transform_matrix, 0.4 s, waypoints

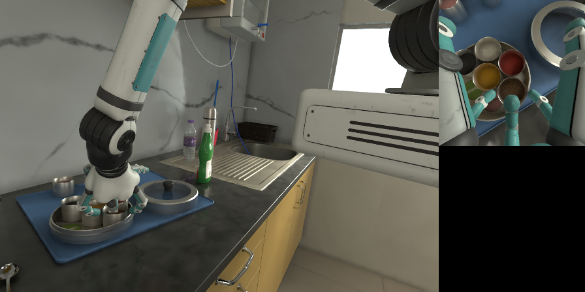R 563 270 912, 50 -25 -83, -86 -22 -45, 104, tips 0 -118 127, 112 -36 130, 24 33 147, 12 -17 93, -39 -13 146. Base. Camera 7 502 1204, 68 -70 -22, -70 -71 9
matrix: 0.071 -0.863 0.500 0.563 -0.941 -0.224 -0.252 0.270 0.330 -0.453 -0.828 0.912; gripper: 0.104; thumb: 0.000 -0.118 0.127; index: 0.112 -0.036 0.130; middle: 0.024 0.033 0.147; ring: 0.012 -0.017 0.093; little: -0.039 -0.013 0.146
base: 0.000 0.000 0.000

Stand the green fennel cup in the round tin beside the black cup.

matrix: 0.071 -0.863 0.500 0.567 -0.941 -0.224 -0.252 0.271 0.330 -0.453 -0.828 0.953; thumb: 0.000 -0.118 0.128; index: 0.112 -0.036 0.129; middle: 0.024 0.033 0.146; ring: 0.012 -0.017 0.094
